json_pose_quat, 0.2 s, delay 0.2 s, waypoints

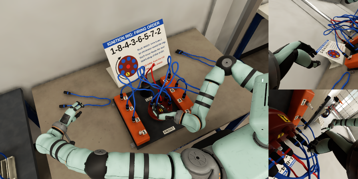R 410 169 190, 99 0 -10, -1 100 -7, 0, tips 13 32 106, 20 45 106, 6 44 106. L 524 513 240, 49 -57 -66, -40 52 -75, 22, tips 13 -22 105, 20 -57 105, 5 -57 105. Base. Camera 4 460 1052, 52 -22 -83, -43 -90 -3
{"right": {"position": [0.410, 0.169, 0.190], "rotation": [0.669, -0.027, 0.742, -0.023], "gripper": 0.000, "thumb": [0.013, 0.032, 0.106], "index": [0.020, 0.045, 0.106], "middle": [0.006, 0.044, 0.106]}, "left": {"position": [0.524, 0.513, 0.240], "rotation": [0.152, -0.302, 0.859, -0.384], "gripper": 0.022, "thumb": [0.013, -0.022, 0.105], "index": [0.020, -0.057, 0.105], "middle": [0.005, -0.057, 0.105]}, "base": [0.000, 0.000, 0.000]}

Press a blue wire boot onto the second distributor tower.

{"right": {"position": [0.413, 0.168, 0.181], "rotation": [0.653, -0.033, 0.756, -0.028], "thumb": [0.015, 0.055, 0.096], "index": [0.017, 0.031, 0.101], "middle": [0.004, 0.034, 0.101]}, "left": {"rotation": [0.146, -0.303, 0.858, -0.387], "gripper": 0.023, "index": [0.020, -0.057, 0.106]}}
